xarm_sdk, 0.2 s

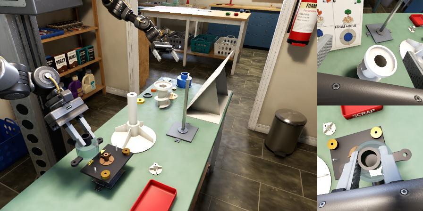R 368 -414 931, 59 -21 -78, -33 -94 0, 29. L 550 246 985, 53 -74 -41, -76 -63 17, 110. Base. Camera 649 -891 1356, -11 86 -51, 99 14 2
right.set_servo_cartesian([368.1, -414.3, 931.2, -179.8, -38.8, -19.7])
right.set_gripper_position(226)
left.set_servo_cartesian([549.7, 246.5, 984.6, 157.8, -63.5, -30.2])
left.set_gripper_position(850)
base.move(0.0, 0.0, 0.0)

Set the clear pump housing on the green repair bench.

right.set_servo_cartesian([326.9, -445.9, 917.0, -179.9, -39.2, -19.6])
right.set_gripper_position(195)
left.set_servo_cartesian([549.5, 246.3, 984.8, 157.9, -63.5, -30.3])
base.move(0.1, 0.0, 0.0)
